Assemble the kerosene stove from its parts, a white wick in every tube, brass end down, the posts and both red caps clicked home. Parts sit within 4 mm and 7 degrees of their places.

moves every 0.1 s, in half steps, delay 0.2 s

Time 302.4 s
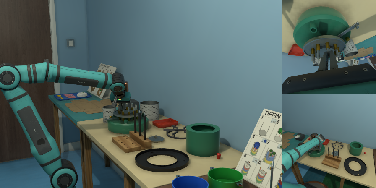C511 R472618736509577563401500514006

R498500498500500500515
hold
hold
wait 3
R500490498
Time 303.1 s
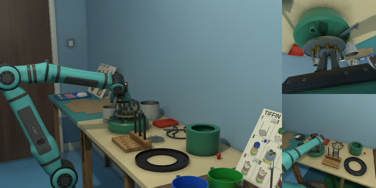C511 R471619736509577563401500514022

R500476498
R501454496500502500500
R504428487496506501500
R512416472490512501500
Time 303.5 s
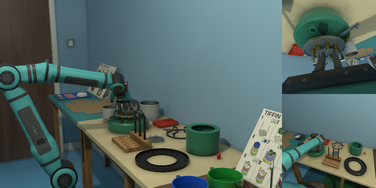C511 R472618736509577563401500514021

R519418453483520505500
R528432438477528506500
R530448429473532507500
R533460426471534509506
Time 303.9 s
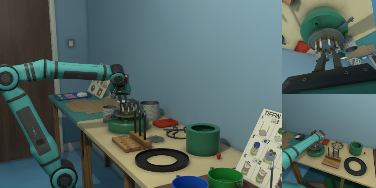C511 R473605732512580559402500520021

R532468426470534511500
R533474425470534513500
R533478424470534512500
R532482423471534514500
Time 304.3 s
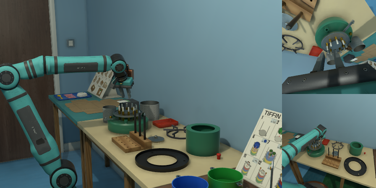C511 R479598720517589543408499538027

R532488424473534517500
R533494427475534517500
R530504430476532518500
R528516437479528516500
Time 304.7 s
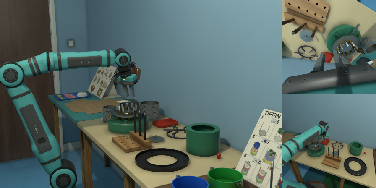C511 R485594706515596522418499558027

R521530447483522514500
R515536463488516511500
R506534478
R501526490
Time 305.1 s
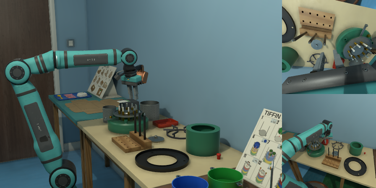C511 R489597697509599511428500569027

hold
hold
hold
R499498499
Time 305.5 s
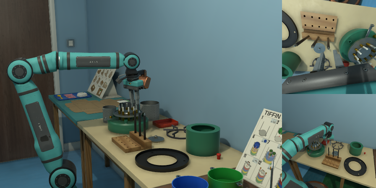C511 R490602694507599507430500572027

hold
R499500499
R499510499
R499522499
R499542499
R497558497
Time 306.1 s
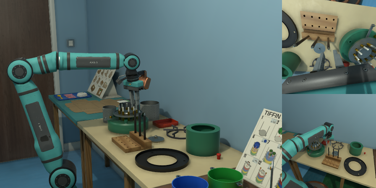C511 R490603694507599507430500572027

R497562497
R497556497
R499540499
R499528499
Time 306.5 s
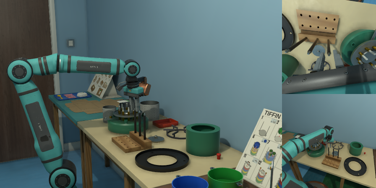C511 R490612694507599507430500572027

R499514499
hold
hold
hold
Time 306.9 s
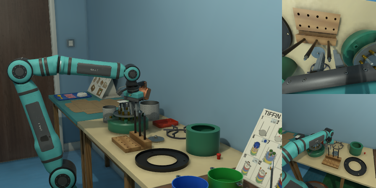C511 R490617694507599507430500572027

R499498499500500500472
hold
hold
hold
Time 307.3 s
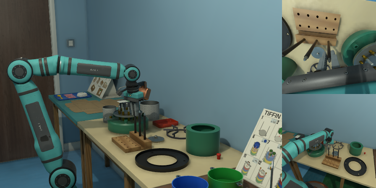C511 R490617694507599507430500572011

R500490500
R500476500
R499452501
R497424500
R500404514
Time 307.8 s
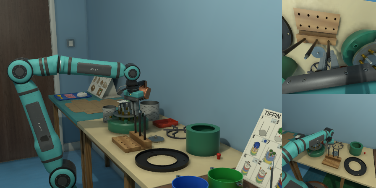C511 R490615694507599507430500572010

R505396535
R511406566
R515422593
R519438613500500500500
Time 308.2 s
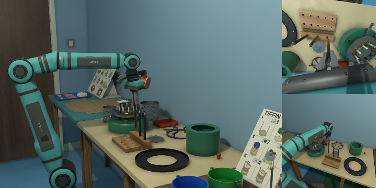C511 R491598699507599507430500572010

R522452624
R522462630
R520468631
R520474631
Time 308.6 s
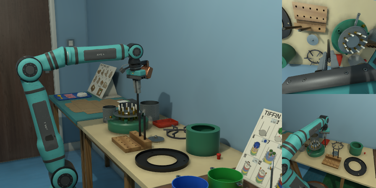C511 R494590716507600506430501572010

R522480633
R522494630
R522508624
R517526606
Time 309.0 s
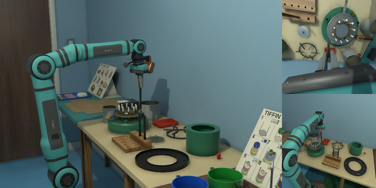C511 R498586738507600506430500572010

R512542579
R506550548
R502544524
R500530508
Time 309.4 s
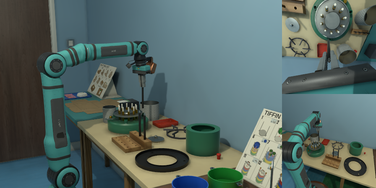C511 R501591755507600506430500572010

R500514503
hold
hold
hold
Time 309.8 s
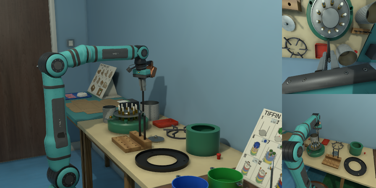C511 R502596758507600507430500572010

R499498499
R499502499
R499506499
R499510499
R499510499
R499510499
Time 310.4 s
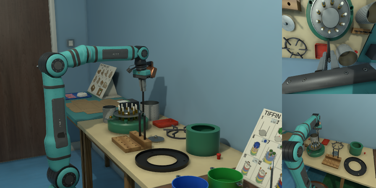C511 R502597758507600507430500572010

R499510499
R499512499
R496512499
R496512499
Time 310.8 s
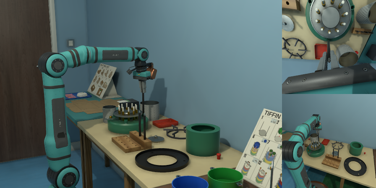C511 R502599758507600507430500572010

R497510500
R499510499
R499510499
R499510499
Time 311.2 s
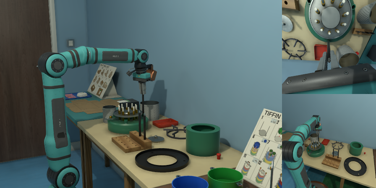C511 R502601758507600507430500572010

R499510499
R499512499
R499516499
R500520500
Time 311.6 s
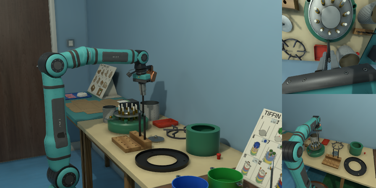C511 R502603757507599507430500572010

R500524500
R500498500500500500500
hold
hold
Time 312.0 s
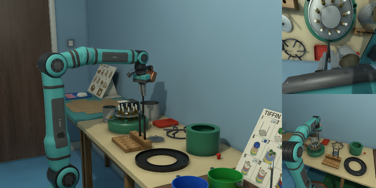C511 R502603757508599507430500572011

hold
hold
hold
R499492499
hold
R499490499
hold
hold
R499498499
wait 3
R499498499500500500517
hold
hold
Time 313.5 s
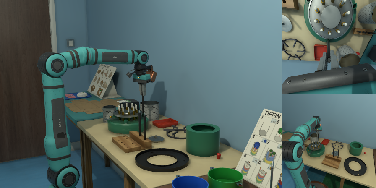C511 R502603757507599507430500572010

hold
R499490499
R497474500
R497450500
R499424499
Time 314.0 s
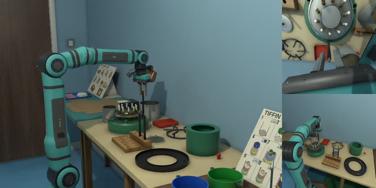C511 R502602757507599507430500572027

R497408489
R497410466
R494424438
R493450404
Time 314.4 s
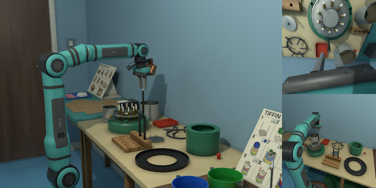C511 R501589756507599507430500572027

R490472381
R490494367
R488506363
R488514363
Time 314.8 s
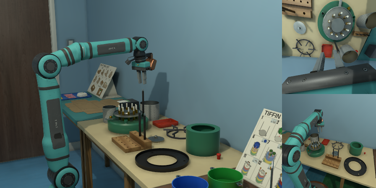C511 R501582741507599508430500572027

R488516363
R490518362
R490520362
R488524363
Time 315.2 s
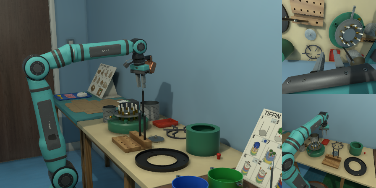C511 R499585718507599508430499572027

R488528366
R488538374
R490546387
R493554412
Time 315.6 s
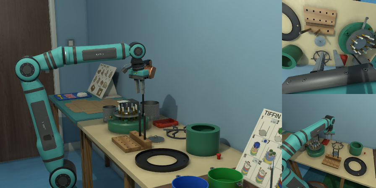C511 R497589695507599508430499572027

R495556439
R497548466
R497534483
hold
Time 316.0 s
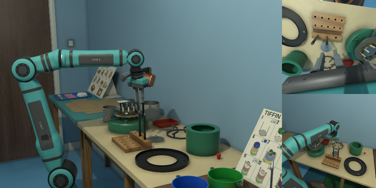C511 R496599681507599508430499572027

R497506497
hold
hold
hold
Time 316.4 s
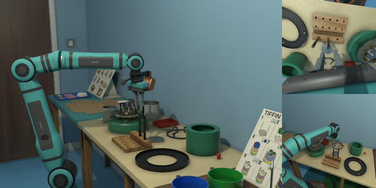C511 R496601680507599507430500572027

R499510499
R499524499
R499544499
R499558499
R499560499
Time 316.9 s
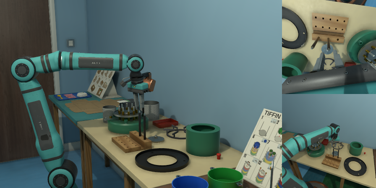C511 R496604680507599507430500572027

R499556499
R499542499
R499530499
hold
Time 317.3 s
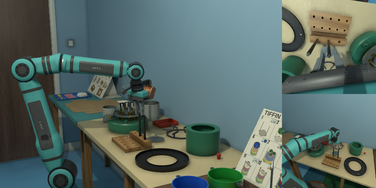C511 R496614680507599507430500572027

R497506500
hold
R497498500500500500472
hold
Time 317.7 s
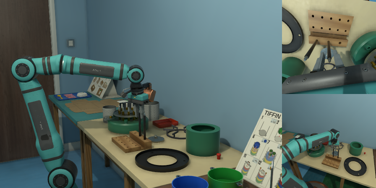C511 R496617680507599507430500572027

R499498499
hold
R499496499
R499484499
R499466499
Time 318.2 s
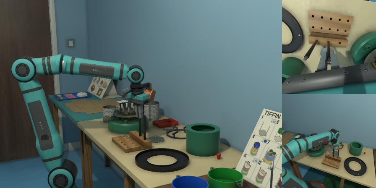C511 R496617680507599507430500572010

R497436500
R496410504
R489394523
R477394547
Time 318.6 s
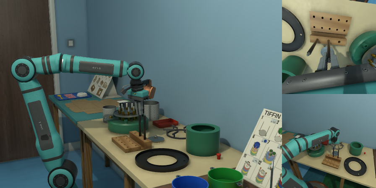C511 R496608680507599507430500572010

R463406573
R453420591500500500500
R446434604
R442444611
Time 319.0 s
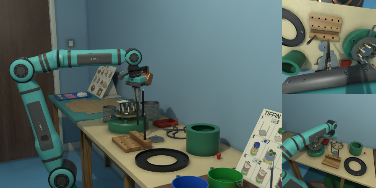C511 R492594688507599507430500572010

R441452615
R441456615
R439458617
R440458617
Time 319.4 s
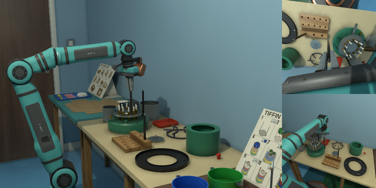C511 R483584707508600506430501572010

R441462618
R441466618
R440474620
R438484621
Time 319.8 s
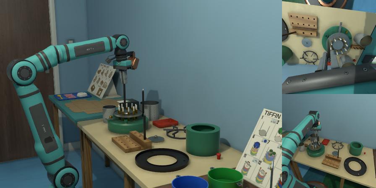C511 R474578727508600506430501572010

R438502621
R441524615
R451554600
R459576580
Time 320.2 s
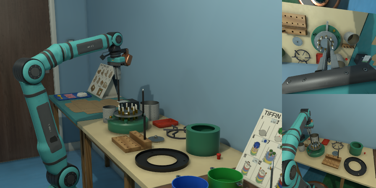C511 R464576747508600506430501572010

R472584551
R482580530
R492564511
R496544504
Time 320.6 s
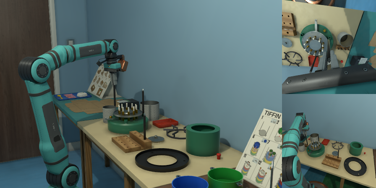C511 R457588760507600506430501572010

R497524500
R499510499
hold
hold
